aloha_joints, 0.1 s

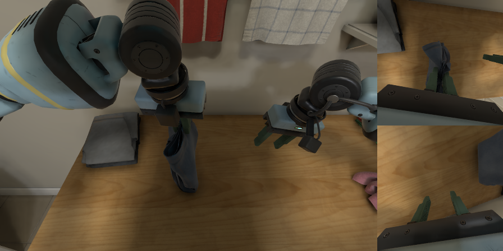R joints 112 54 -84 113 -93 78 -121, 501 -216 149, 17 21 -96, -1 98 21, 49. L joints 118 20 -75 109 84 -96 76, 465 14 245, 24 -14 -96, -21 -97 9, 13. Torso joints 413. Base. Head 0 45. Camera 192 0 522, 71 0 -71, 0 -100 0
[2.067, 0.353, -1.311, 1.897, 1.458, -1.670, 1.326, 0.12, 1.948, 0.947, -1.462, 1.970, -1.630, 1.365, -2.108, 0.45, 0.413, 0.000, 0.000, 0.000, -0.001, 0.784]

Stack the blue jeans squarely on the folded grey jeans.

[2.095, 0.392, -1.305, 1.913, 1.474, -1.700, 1.171, 0.07, 1.948, 0.947, -1.462, 1.970, -1.630, 1.365, -2.107, 0.45, 0.413, 0.000, 0.000, 0.000, -0.001, 0.783]
